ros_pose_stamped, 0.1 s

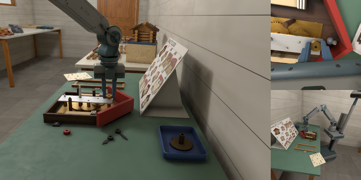R 643 18 893, 0 1 -100, 97 -22 0, 24. Base. Camera 414 -680 1186, 41 84 -35, 90 -42 5
pose: {position: {x: 0.6434, y: 0.0185, z: 0.8927}, orientation: {x: -0.782, y: -0.623, z: -0.003, w: 0.002}}
gripper: {position: 0.0241}
base: {forward: 0.0000, left: 0.0000, turn_left: 0.000}

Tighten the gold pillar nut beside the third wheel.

pose: {position: {x: 0.6436, y: 0.0186, z: 0.8901}, orientation: {x: -0.912, y: -0.411, z: 0.000, w: 0.003}}
gripper: {position: 0.0001}
